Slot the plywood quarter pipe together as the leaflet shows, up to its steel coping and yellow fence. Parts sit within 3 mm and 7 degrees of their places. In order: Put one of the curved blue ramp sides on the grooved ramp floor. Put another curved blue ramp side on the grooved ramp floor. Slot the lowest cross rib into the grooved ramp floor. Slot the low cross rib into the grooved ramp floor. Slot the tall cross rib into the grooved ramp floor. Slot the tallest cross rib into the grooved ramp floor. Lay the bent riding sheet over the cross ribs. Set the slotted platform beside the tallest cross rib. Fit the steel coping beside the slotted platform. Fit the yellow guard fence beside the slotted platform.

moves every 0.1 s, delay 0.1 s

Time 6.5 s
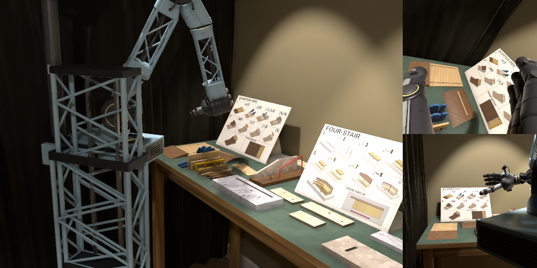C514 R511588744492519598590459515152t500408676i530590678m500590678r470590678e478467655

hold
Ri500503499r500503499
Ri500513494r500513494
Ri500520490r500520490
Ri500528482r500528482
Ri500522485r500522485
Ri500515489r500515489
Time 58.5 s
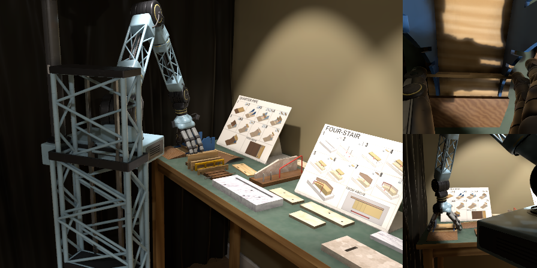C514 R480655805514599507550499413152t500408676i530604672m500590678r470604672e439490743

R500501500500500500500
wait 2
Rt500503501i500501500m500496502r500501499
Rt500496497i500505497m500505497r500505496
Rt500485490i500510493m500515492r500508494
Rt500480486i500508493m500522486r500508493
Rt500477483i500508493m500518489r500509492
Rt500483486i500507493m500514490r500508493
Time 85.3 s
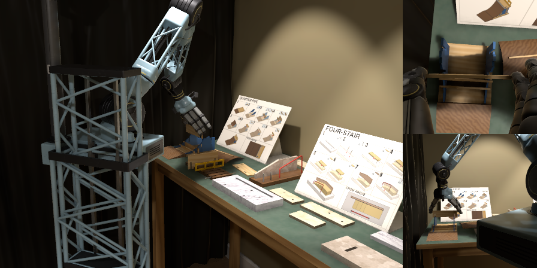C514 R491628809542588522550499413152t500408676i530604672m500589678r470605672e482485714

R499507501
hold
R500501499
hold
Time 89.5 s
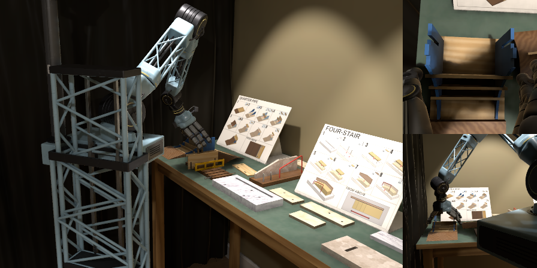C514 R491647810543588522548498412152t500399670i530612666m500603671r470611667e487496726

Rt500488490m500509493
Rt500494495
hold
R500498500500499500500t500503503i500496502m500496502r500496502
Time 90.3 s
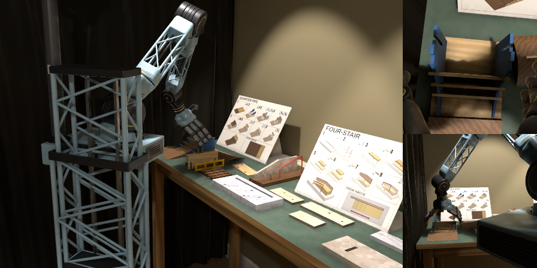C514 R491643810541588525554498416152t500387662i530610665m500609666r470609666e486494724

R503478486500482501500t500506505i500495504m500494504r500495504e502479466
R505486477500481501500t500506504i500494504m500494504r500495503e502480464
R506493469500481501500t500505503i500496503m500496503r500497503e502482464
R506498464499481501500t500503502i500499501m500501500r500501500e502484464
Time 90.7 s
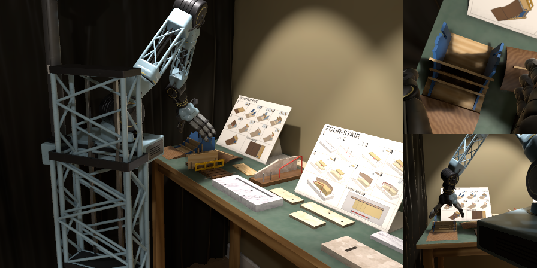C514 R493635803534588534574497433152t500396669i530601672m500601672r470601672e486485710

R507499463499481501500t500505503i500499501m500500499r500499501e502485465
R507500463499481501500t500501501i500499501m500498501r500498501
R507500462500481501500i500498501
R507501462500481501500
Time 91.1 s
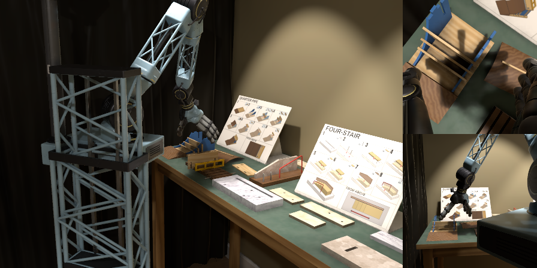C514 R495635788523588541590497456152t500399671i530600673m500600672r470600673e487479696

R507500462499481501500
R507500463499481501500
R507500463499481501500
R507501462499481501500
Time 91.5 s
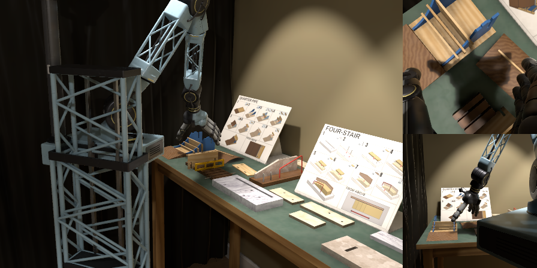C514 R497635773511589545598496483152t500399671i530598674m500599673r470599673e487475682

R507500464499481501500
R507500464499482501500
R508500464500482501500
R507500464500481501500
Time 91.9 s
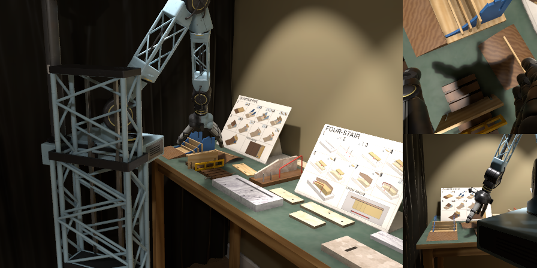C514 R500635757499589545599496510152t500399671i530598674m500599673r470599673e487473670

R507500464499481500500
R506500466499482500500
R506500469499483500500
R506500475500486501500
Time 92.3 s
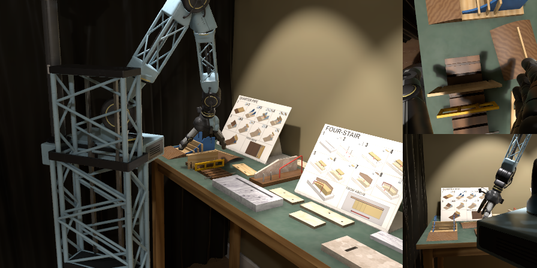C514 R503635743487590543593496537152t500399671i530598674m500599673r470599673e487472661

R504500483499491501500
R502500491499495500500
hold
R500500500
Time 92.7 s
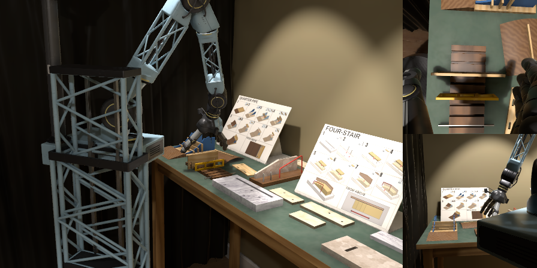C514 R504635736482590540588496548152t500399671i530598674m500599673r470599673e487472658

hold
R500500500
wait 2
R500504500
R499509500
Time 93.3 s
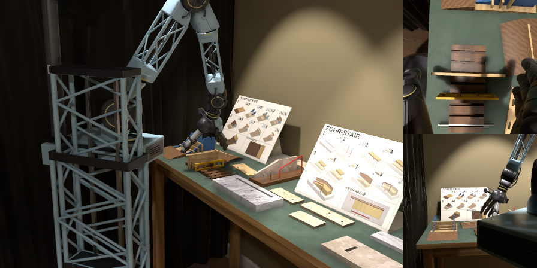C514 R504635736482590540588496548152t500399671i530598674m500599673r470599673e487472658

R499513500
R499514500
R499511500
R500507500
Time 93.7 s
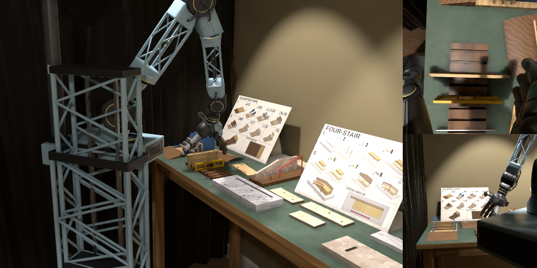C514 R504640736482590540588496548152t500399671i530598674m500599673r470599673e493476658

R500503500
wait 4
Rt500501500i500502499r500501499
Rt500503502i500509496m500498502r500508496
Rt500505503i500517491m500495503r500517491
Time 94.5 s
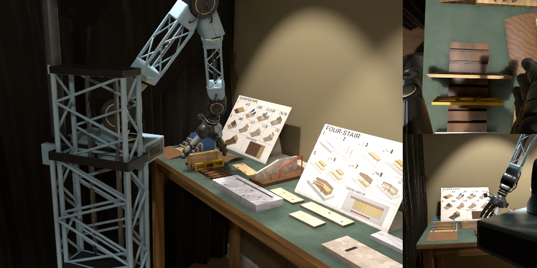C514 R504642736482590540588496548152t500399671i530598674m500599673r470599673e495477658

Rt500507504i500522486m500493504r500522486
Ri500518487m500493504r500515490
Rr500511491
Rm500498501
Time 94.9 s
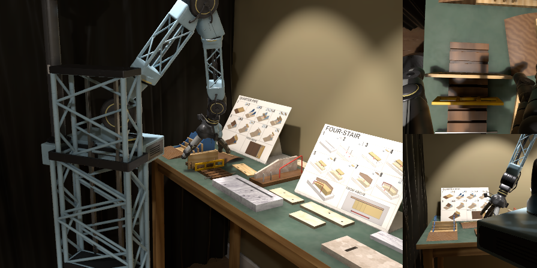C514 R504642736482590540588496548152t500405675i530620661m500593677r470619661e495477658

hold
Rt500501501
Rm500496500
Rt500503501m500497501
Rt500506502i500496503m500493503r500496503
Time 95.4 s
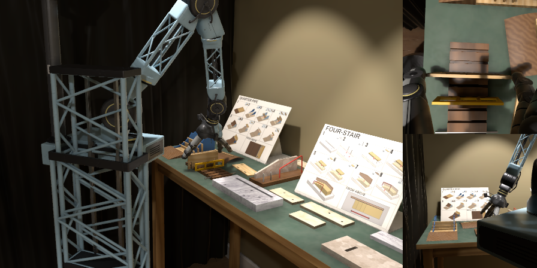C514 R504642736482590540588496548152t500406675i530624657m500590678r470625657e495477658

Ri500493506m500493503r500494505
R500498500t500505502i500492506m500491503r500493506
R500494500i500492506r500493505
R500491500i500492506m500492503r500492506
R500490500i500492505r500492505
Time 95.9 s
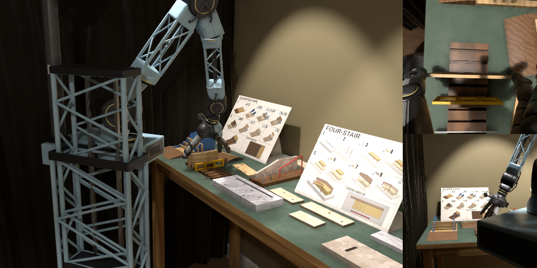C514 R504641736482590540588496548152t500408676i530616664m500589678r470618662e493476658

R500493500i500492505r500494504
R500496500i500493505r500495504
hold
Ri500497502r500495503
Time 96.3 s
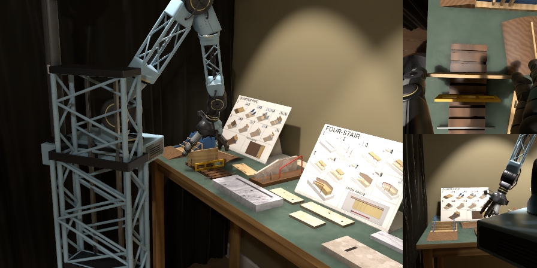C514 R504638736482590540588496548152t500408676i530607670m500589678r470610668e490474658

Rr500495503
R500497500500501500500
R500493500500503500500
R499483500499507500500
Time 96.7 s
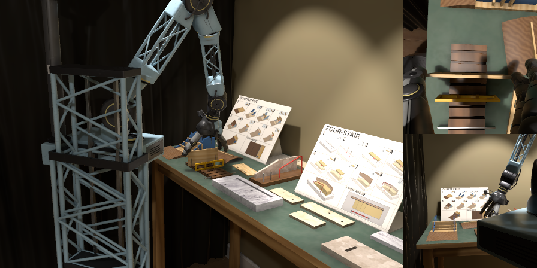C514 R504637736482590540588496547152t500408676i530604672m500589678r470605671e490474658

R499473500498512499500
R499466504497516499500
R499467509497518499500
R500474517496518499500
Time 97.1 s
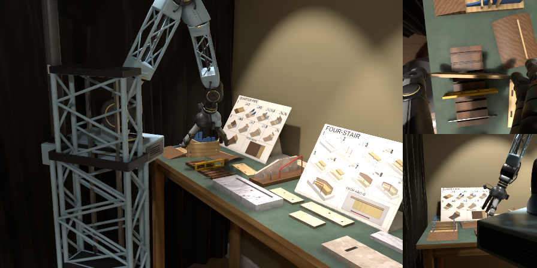C514 R504627736489591540594497533152t500408676i530604672m500589678r470604672e474466660

R501485525496517500500
R501493530497516500500e490498517
R502497529497514499500e498501515
R501498526498512499500
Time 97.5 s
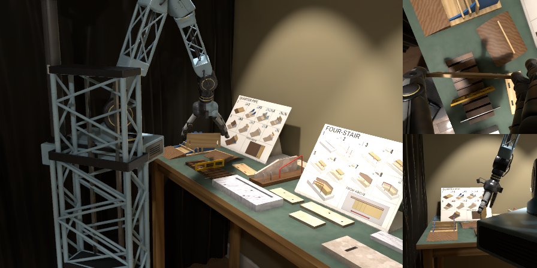C514 R504620746499593537600498508152t500408676i530604672m500589678r470604672e462461668

R500499525498511500500
R502500525498511500500e497502520
R502500525498511500500e497503520
R501499524498511499500e496503521
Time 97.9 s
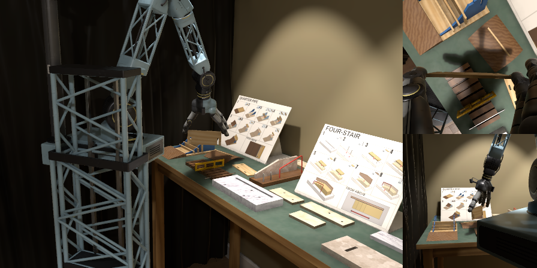C514 R504620757505594534600498492152t500408676i530604672m500589678r470604672e461462676

R500500525498511499500e495503522
R501499526498511500500e495503523
R502500527498512500500e495505524
R502499528498512500500e495505525
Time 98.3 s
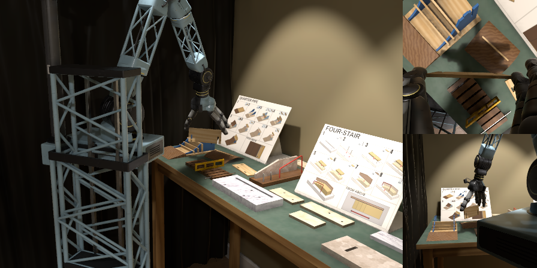C514 R505620767509595530597498476152t500408676i530604672m500589678r470604672e460463685

R501500532497514500500e496507528
R502499537497516501500e497509531
R502499542497518501500e499512533
R502499544497519501500e497513536
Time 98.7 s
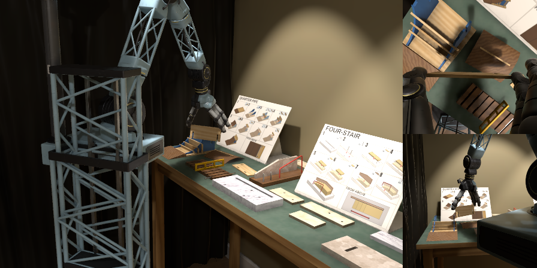C514 R506620781513596524590498457152t500408676i530604672m500589678r470604672e459466696

R502500545497519501500e495515539
R502500546498519501500e493516540
R502499545498519501500e494518538
R502499545498519501500e495520537
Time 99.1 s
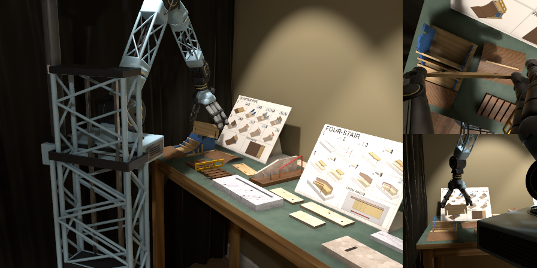C514 R507620799516597516575499434152t500408676i530604672m500589678r470604672e458473712

R502501541498518502500
R502503536499516502500
R501504524499512501500
R501504513500508500500
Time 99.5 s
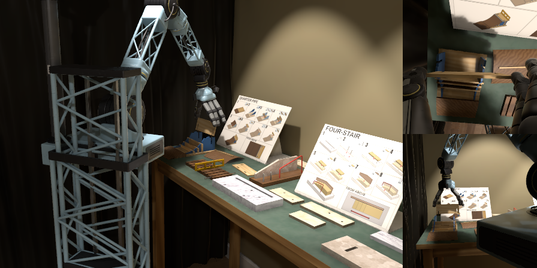C514 R507620816516598509555499417152t500408676i530604672m500589678r470604672e457481726

R500503506500504500500
hold
hold
hold
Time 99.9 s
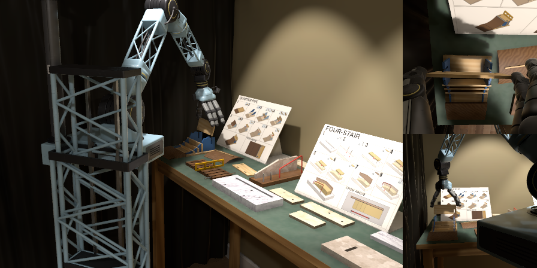C514 R508621820516599507549498413152t500408676i530604672m500589678r470604672e456484731

hold
R500503501
R500506502499499501500
R500508503499499502500
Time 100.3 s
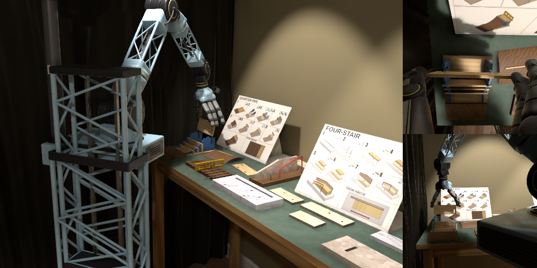C514 R508622820516599507549498413152t500408676i530604672m500589678r470604672e456484731

R501508503499499502500
R501505502
R501503502
R500502500501500497500
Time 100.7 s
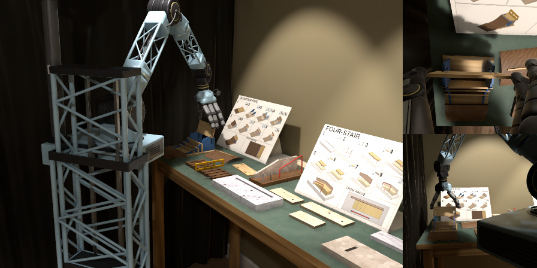C514 R508625821514599506550498414152t500408676i530604672m500589678r470604672e458487733

R498501498503500495500
R494500497505500492500
R494500495506501490500
R493502495507501488500
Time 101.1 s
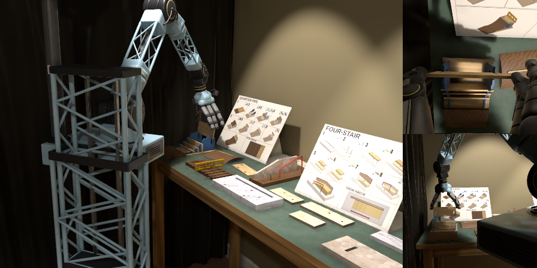C514 R507626820521597511550498413152t500408676i530604672m500589678r470604672e454485733

R492504495507500487500e465492501
R493507496506500490500
R495511497503500494500
R498514498501500497500
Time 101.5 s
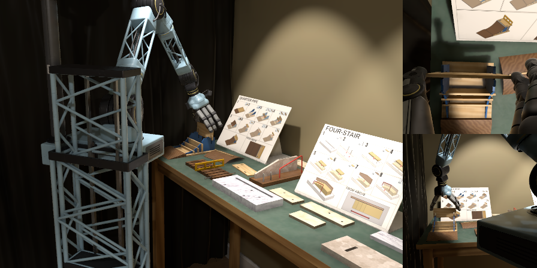C514 R504628819535592519549499413152t500408676i530604672m500589678r470604672e442482733

R499512499
R500507499
hold
R500500500
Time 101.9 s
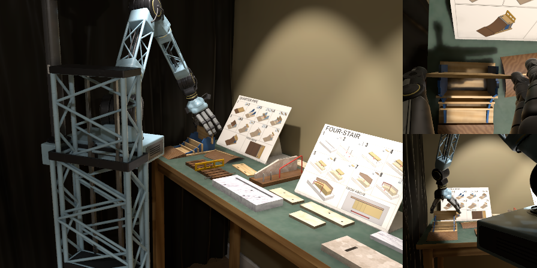C514 R504632818536591519549498413152t500408676i530604672m500589678r470604672e439484736

hold
hold
hold
R500500500501500499500
R499501500
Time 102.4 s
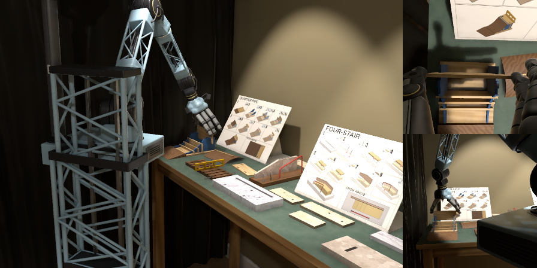C514 R504632819537591519549498413152t500408676i530604672m500589678r470604672e439484736

R499502500501500499500
hold
R500502499
R500502500
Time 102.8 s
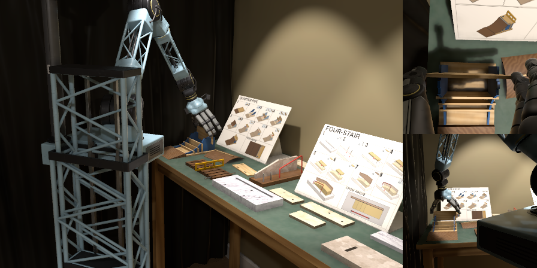C514 R504633819538590520550499413152t500408676i530604672m500589678r470604672e437484737

R500502500
R500501500
hold
hold
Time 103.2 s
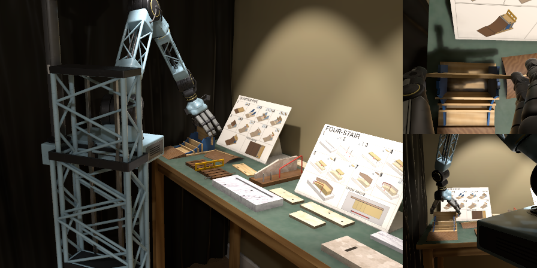C514 R504634819538590520549499413152t500408676i530604672m500589678r470604672e437485738

R500500500
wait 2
R500504500
R500508500
R500511500t500505502m500494502
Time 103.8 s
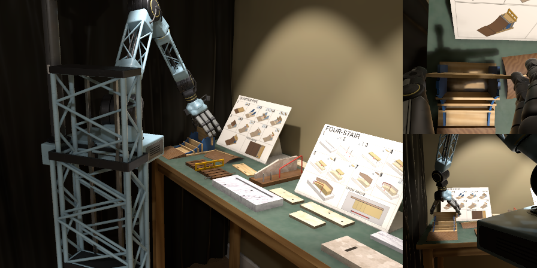C514 R504635818538590520549499413152t500408676i530604672m500589678r470604672e437485738

R500512500
R499513500
R500512500e492508510
R500508500e492506508
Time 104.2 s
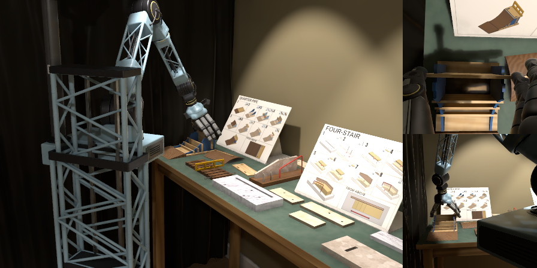C514 R503640819538590520550499413152t500408676i530604672m500590678r470604672e436488741

R500504500e496504504
R501502500e499502501
hold
hold
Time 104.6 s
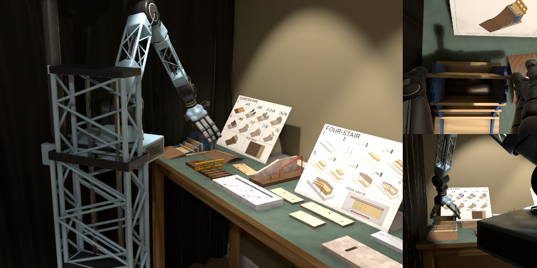C514 R503642819538590520550499413152t500408676i530604672m500590678r470604672e434490743

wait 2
Rt500501501m500494502
Rt500494496i500504497m500504498r500504497
Rt500482488i500510492m500511494r500510492
Rt500478484i500513490m500520489r500513490
Rt500482487i500510492m500525484
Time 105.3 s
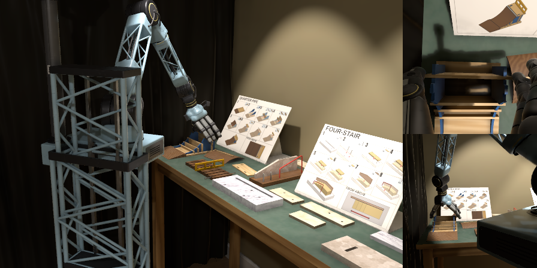C514 R504642819538590520550499413152t500404673i530607669m500593676r470607669e434490743

Rt500485488i500507494r500507494
Rm500511491
hold
hold
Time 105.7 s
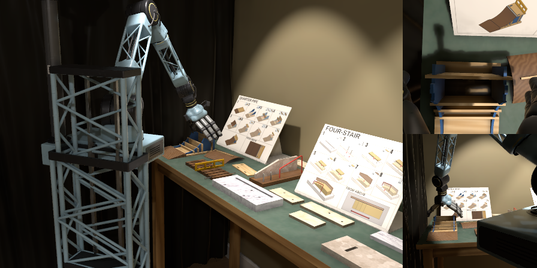C514 R504642819538590520549499413152t500384659i530618661m500617661r470618661e434490743

R500494499501500499500t500503503i500496502m500497501r500496502
R501488497501499499500t500507507i500492505m500494504r500492505
R505483490501498498500t500511509i500489507m500491506r500490507
R511483482502498497500t500512510i500489508m500489508r500489508
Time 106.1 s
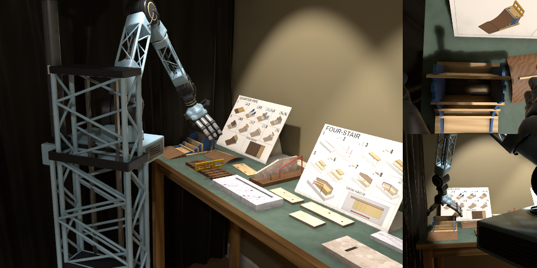C514 R504639818538590521550499413152t500383659i530615662m500613663r470615662e433489742

R517487471502497496500t500513510i500490507m500489508r500490507
R522493461502497496500t500505504m500494504
R527497456503497496500t500506503i500494504m500495503r500494504
R529499454503497496500t500505503i500499501m500499501r500499501
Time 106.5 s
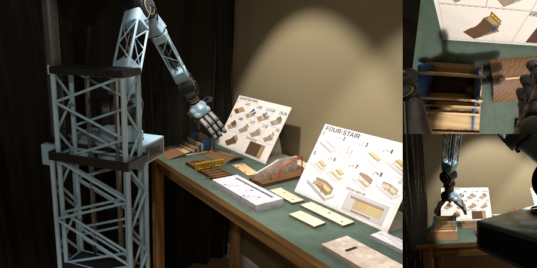C514 R510634807542587525554499416152t500396669i530603670m500602671r470603670e432483736

R528500454502497496500t500507504i500499501m500498501r500498501
R527501454502498496500t500501501i500498501m500499501r500498501e503497497
R525503457503498496500t500501500i500497502r500497502e502501502
R522506463503497496500t500502501i500496502m500498502r500496502e502506508
